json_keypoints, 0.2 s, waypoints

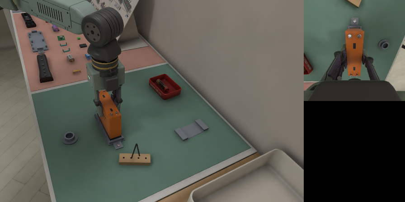R 650 6 82, 0 0 -100, -100 -1 0, 33. Base. Camera 499 -463 551, 40 63 -66, 88 -47 9
{"arm": {"points": [649.7, 5.6, 202.2, 676.4, 5.8, 82.3, 623.6, 5.5, 82.1]}, "base": [0.0, 0.0, 0.000]}

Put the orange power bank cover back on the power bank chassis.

{"arm": {"points": [650.4, 6.8, 201.7, 685.0, 5.9, 81.6, 615.0, 5.5, 81.8]}, "base": [-0.2, 0.0, 0.000]}
